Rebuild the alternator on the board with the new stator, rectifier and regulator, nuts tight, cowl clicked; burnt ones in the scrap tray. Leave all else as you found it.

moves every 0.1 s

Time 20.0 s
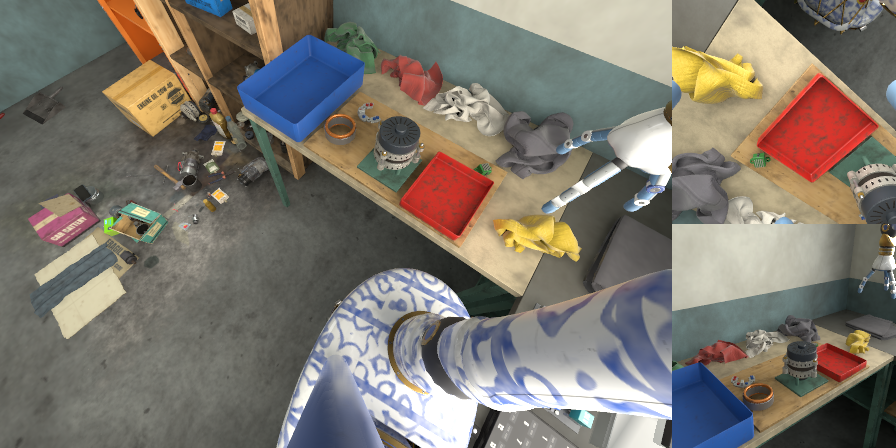C566 R612600314500600500412500547142t500418647i571541647m429541647e559530253

hold
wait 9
R500497500
R500490500e500491500
R500482500e500482500
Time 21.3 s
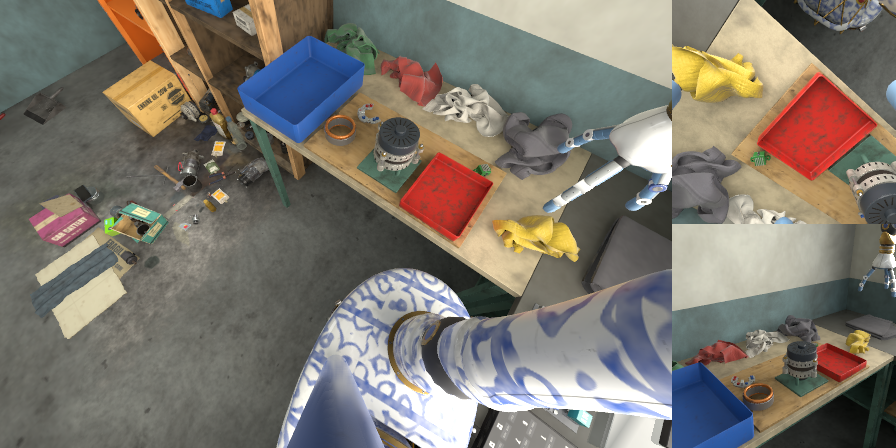C566 R612599314500600500412500547142t500418647i571541647m429541647e559531253

R500479500e500477500
R500482500e500480500
R500489500e500487500
hold
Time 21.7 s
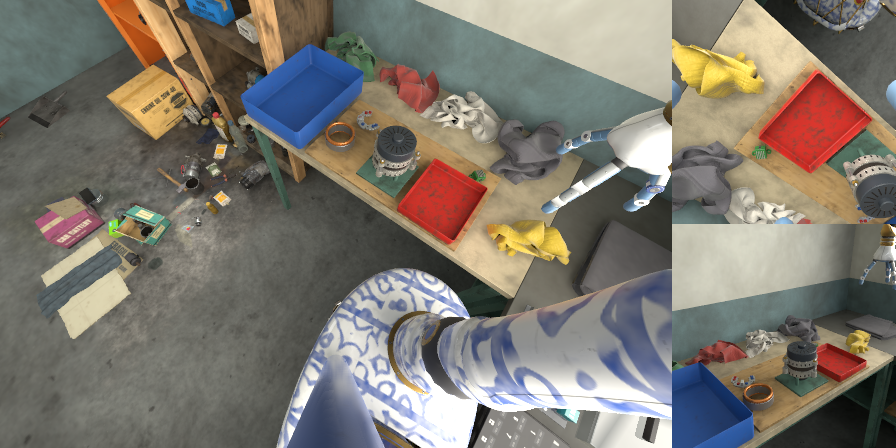C566 R612600314500600500412500547142t500418647i571541647m429541647e559530253

hold
hold
hold
hold
B502506498
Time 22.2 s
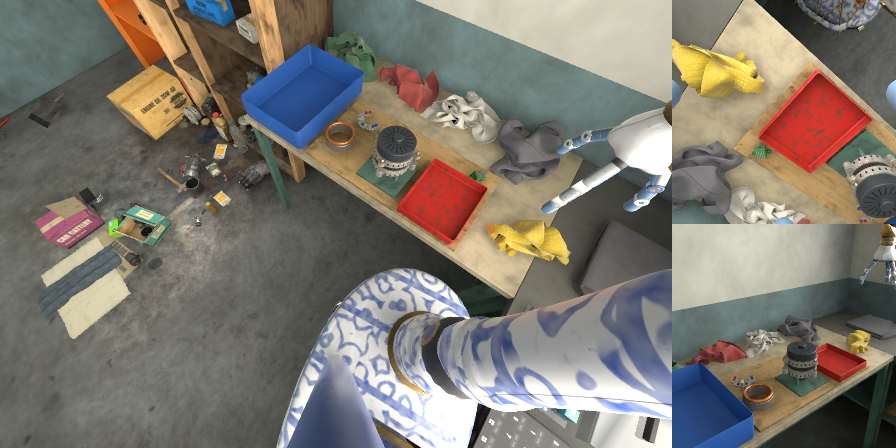C566 R612600314500600500412500547142t500418647i571541647m429541647e559530253

B506515495
B510527490
B514537487
B518546484
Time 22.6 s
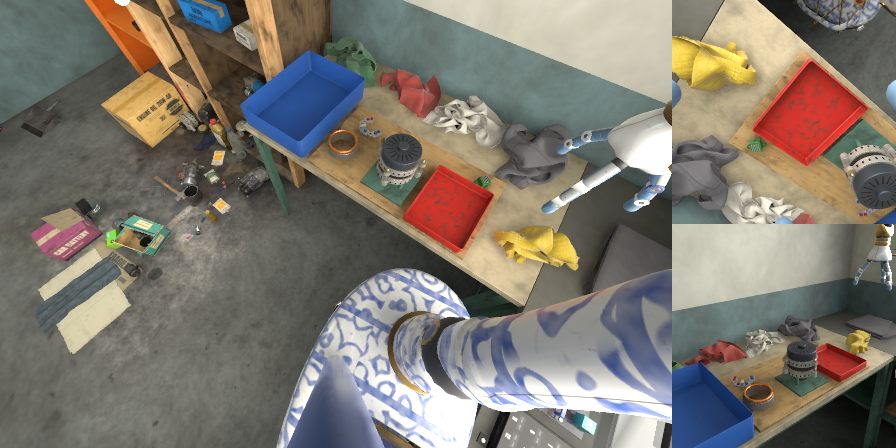C566 R612600314500600501412500547142t500418647i571541647m429541647e560530252

B521553482
B523558479
B524562478
B524563478
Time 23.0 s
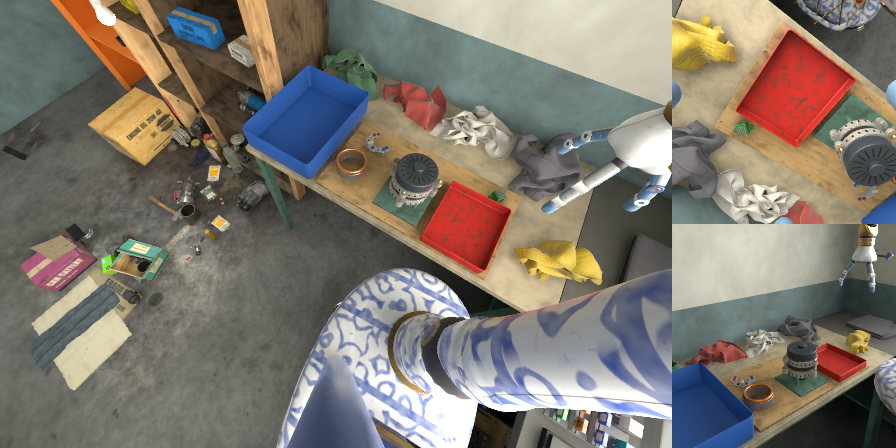C566 R612600314500600500412500547142t500418647i571541647m429541647e561530251

B524562478
B523558479
B521553481
B518546484
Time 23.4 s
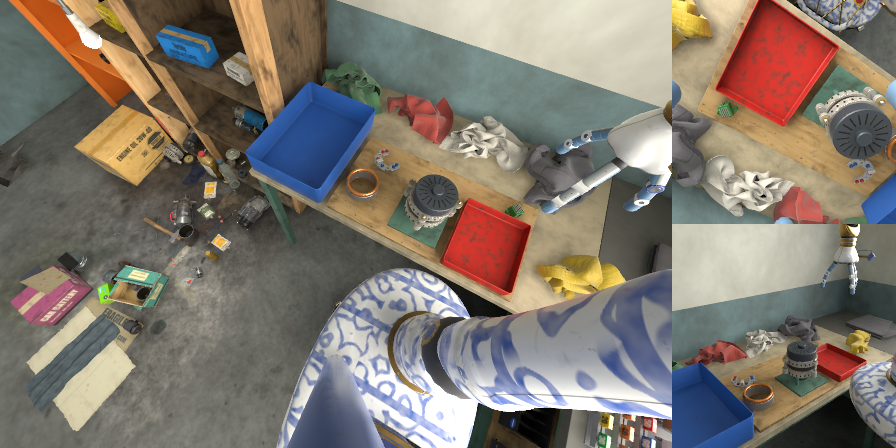C566 R612600314500600500412500547142t500418647i571541647m429541647e561530251

B514538487
B510528490
B506516494
hold
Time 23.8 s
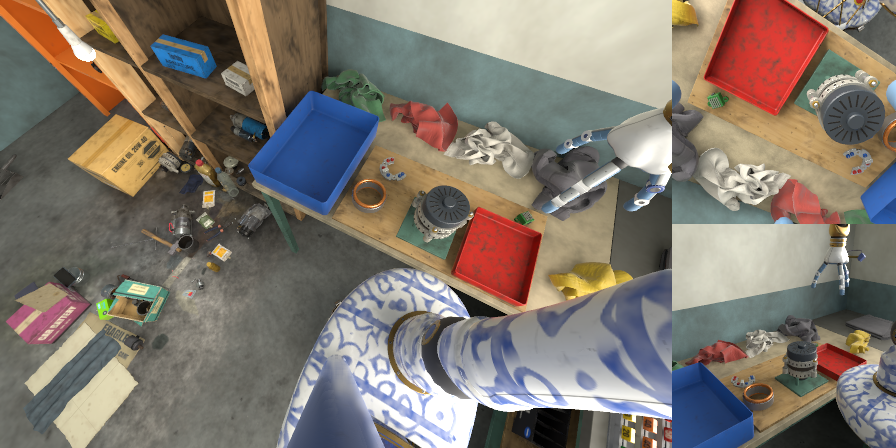C566 R612599314500600500412500547142t500418647i571541647m429541647e559529252

hold
hold
hold
hold
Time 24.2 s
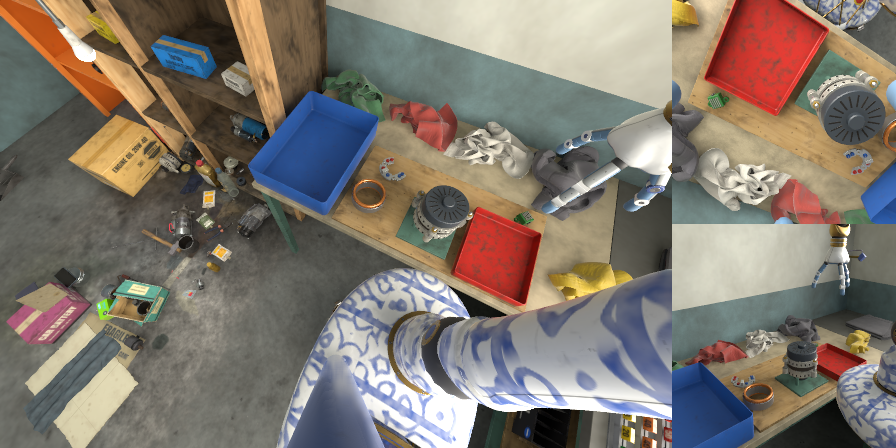C566 R612600314500600500412500547142t500418647i571541647m429541647e559530253

hold
R496500503500505500500t500501500i499500500m501500500
R492500507500510500500t500507500i494497500m506497500
R490501509500514500500t500512500i490494500m510494500
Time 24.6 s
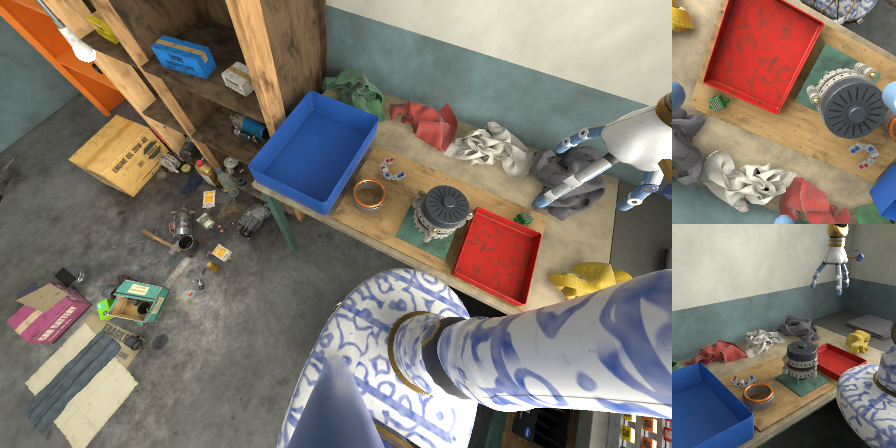C566 R610600316500600500417500556138t500423647i566539647m434539647e559530253

R489502510500515500500t500511500i491494500m509494500
R488504511500517500500t500508499i491495499m509495499
R486505511500518500500t500506500i491495500m509495500
R485506511500519500500t500505500i490495500m510495500
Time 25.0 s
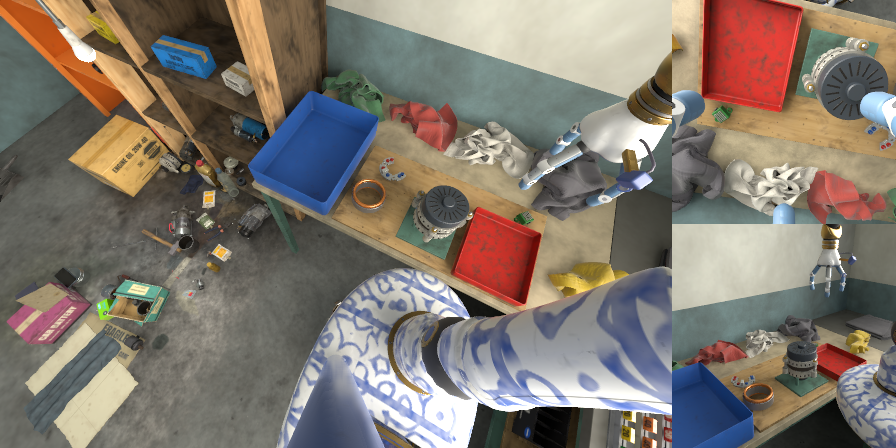C566 R605602320501600500434500575111t500435647i554531647m446531647e558530254

R485507511500519500500t500506500i490494500m510494500
R485509511500519500500t500507500i490494500m510494500
R484510511501519500500t500508500i490494500m510494500
R484511510501519501500t500508500i490494498m510494498
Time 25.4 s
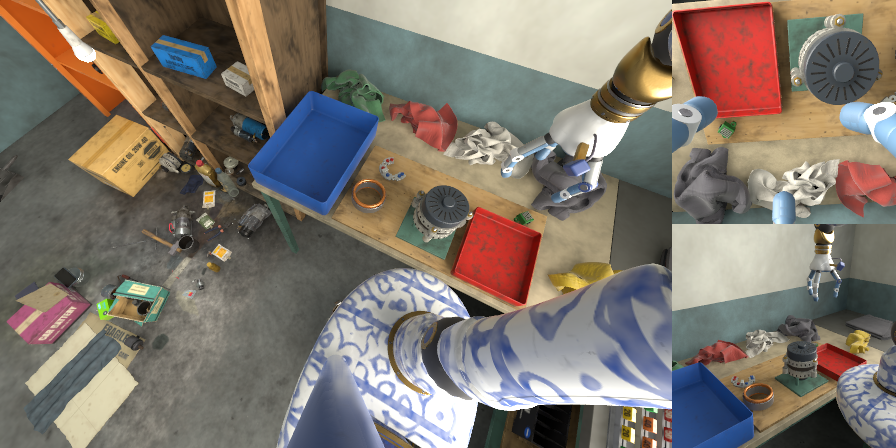C566 R598605325501600500457500590087t500443647i542524647m458524647e558530255

R484512510500519501500t500508500i490494494m510494494
R484514509500519500500t500508500i490494490m510494490
R484515509500518500500t500508500i489494488m511494488
R484516508500518500500t500511494i496498494m504498494
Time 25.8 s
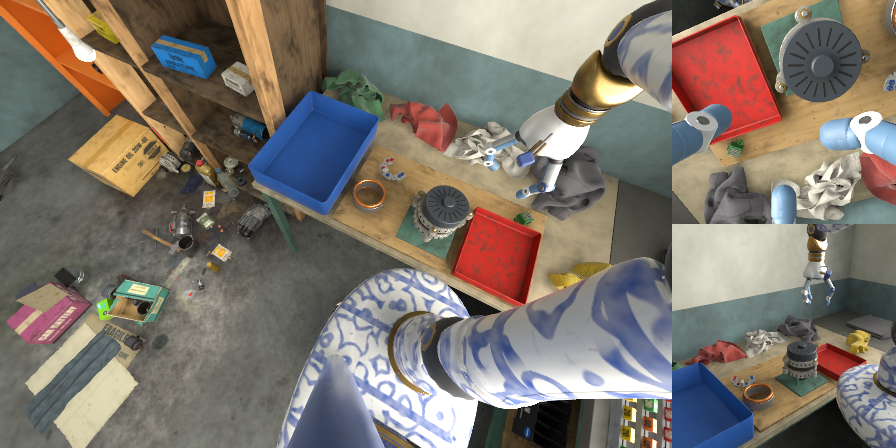C566 R591612329500600500483500599058t500454646i528516635m472516635e558530257

R484517508500518500500t500512490i497498496m503498496
R485518507501517500500t500512488i498499498m502499498
R485518507501517500500t500512492i497498498m503498498
R485519506500516500500t500515495i483490490m517490490
